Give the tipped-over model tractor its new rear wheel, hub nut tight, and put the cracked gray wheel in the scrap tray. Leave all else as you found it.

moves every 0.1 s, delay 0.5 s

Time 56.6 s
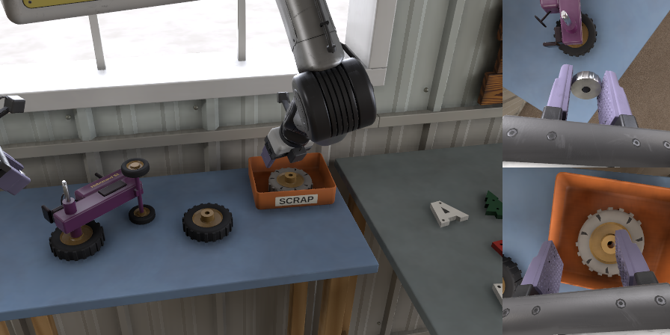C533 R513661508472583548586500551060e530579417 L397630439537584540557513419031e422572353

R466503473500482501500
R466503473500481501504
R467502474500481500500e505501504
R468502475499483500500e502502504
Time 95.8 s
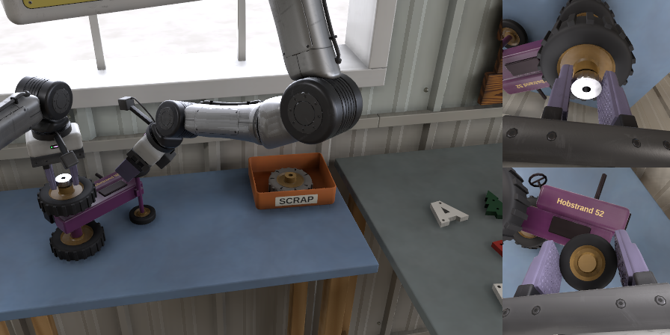C533 R434653485434572518527500596059e527590433 L408647461500600500402500481030e371595388

L498500500500556500500
L498500500500556501500
L498500500501556501500
L498500501500556500500
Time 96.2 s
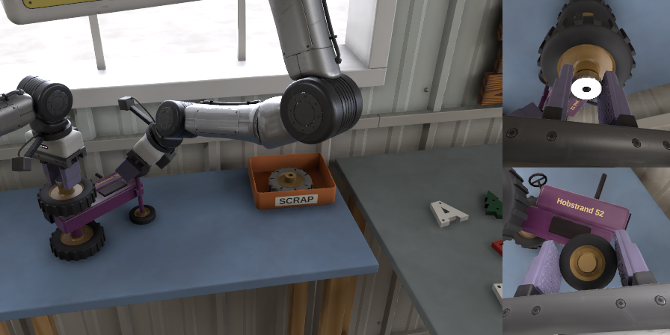C533 R434653485434572518527500596059e527590433 L408647461500600500414500551030e359593396

L498500501500555500500
L498500501501555500500
L498500501501556500500
L498500501501556500500
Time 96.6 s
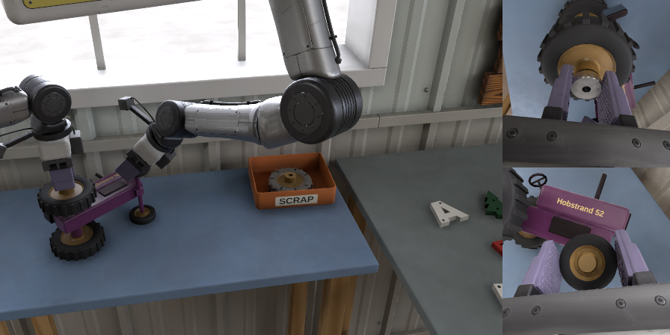C533 R434653485434572518527500596059e527590433 L408647461500600500480500598030e347589407

L498500502501556500500
L498500501501556500500
L499500502501556500500
L499500502501555501500
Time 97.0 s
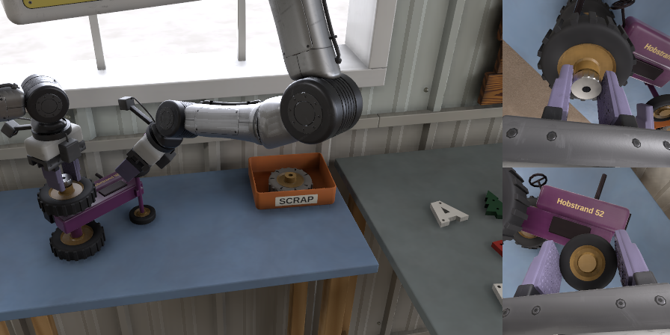C533 R434653485433572518527500596059e527590433 L408647461501600500566500575030e338583422

L499500502501549500500
L499500502500542500500
L499500501500539501500
L499500501500540501500
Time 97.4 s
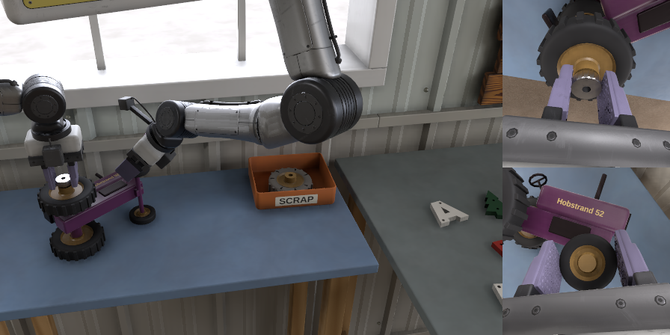C533 R434653485433572518527500596059e527590433 L408647461501600500600499501030e333577436

L499500500500540500500
L499500501500540500500
L499500501500539500500
L499500501500536500500
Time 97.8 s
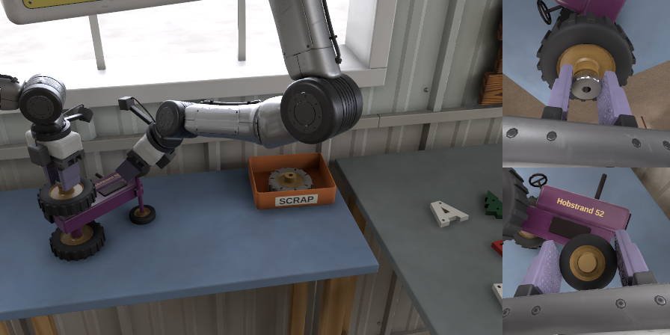C533 R434653485433572518527500596059e527590433 L407647461500600500578499437031e332571448

L498499501500524501500
hold
hold
R499500500501500500515 L499500500501501500515
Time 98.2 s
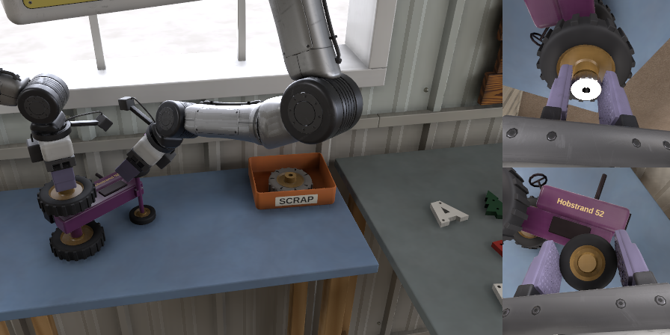C533 R434653485433572519527500596059e527590433 L408647461500600500531500405031e334565461

hold
hold
R499500501 L499499501
hold
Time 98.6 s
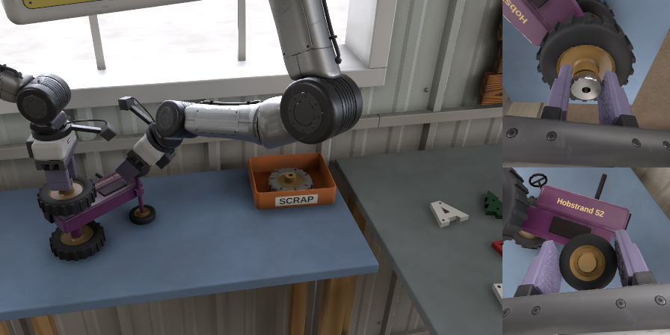C533 R434653485433572518527501596059e527590433 L407647461500600499504499400031e335563466

hold
R501497500500500500508 L501498500500500500510
R502484501 L500485499502499499500
R506472502500500500508 L500473498506498498508
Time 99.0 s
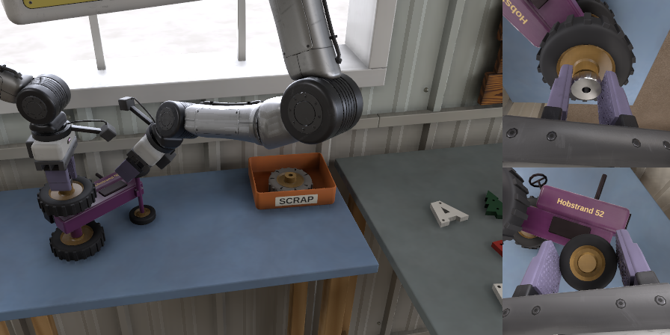C533 R434653485433572519527500596066e527590433 L407647461500600500504500400031e335563465

R520468504 L499472496511496496500
R533470508500500500504e536487504 L499477495515495494505
R534477508e537487508 L500482494517494494500
R526484507e528489506 L499484494517494494505
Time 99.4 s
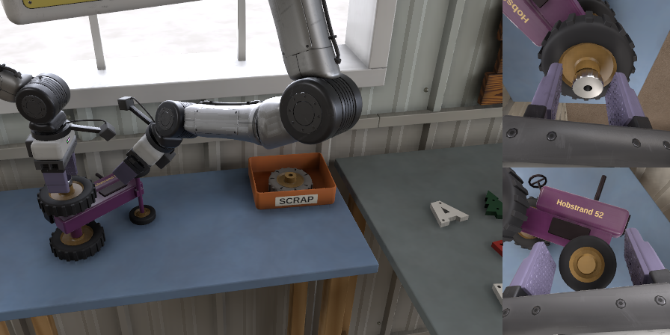C533 R434652486433572519527500596082e527590432 L407646461500600500504500400055e335562466

R513492503e514494503 L498484494517494494500
R504497501e505498501 L498484495517494494500
Re501500500 L498488496513496496500
L499492497509498497500
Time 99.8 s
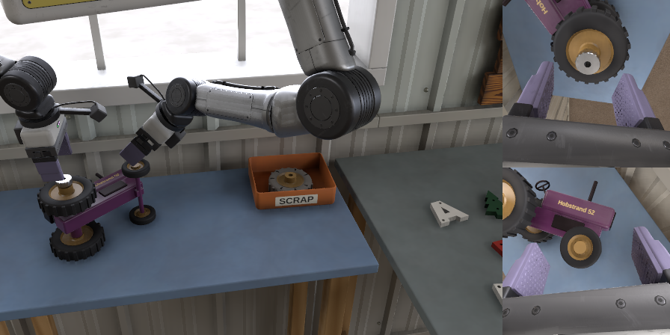C533 R444638488434572519527500596094e540584432 L407634460506598519510518402068e327561456

L500496500505499498500
L500499500501499499503
hold
hold
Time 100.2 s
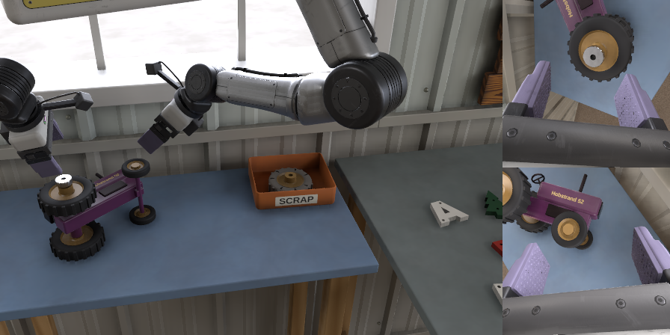C533 R449635489433572519527500596094e543583433 L406627457511590543521540411073e323562443

hold
hold
hold
hold
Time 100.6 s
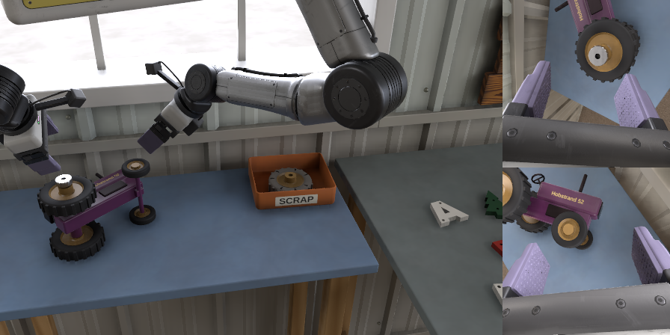C533 R449635489433572519527500596094e543583432 L406626457512587548524545414073e322563441

hold
hold
hold
hold
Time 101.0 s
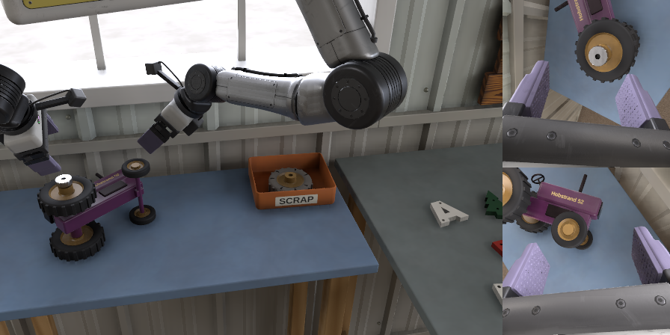C533 R449635489433572519527500596094e543583432 L406626457512587548524544414076e322563441

hold
hold
hold
hold
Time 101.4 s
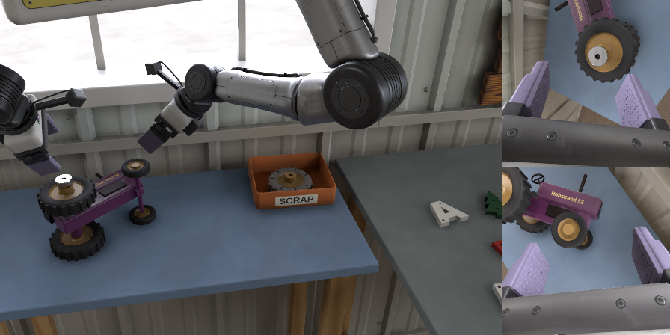C533 R449635489433572519527500596094e543583432 L406626457512587548524544414076e322563441

done
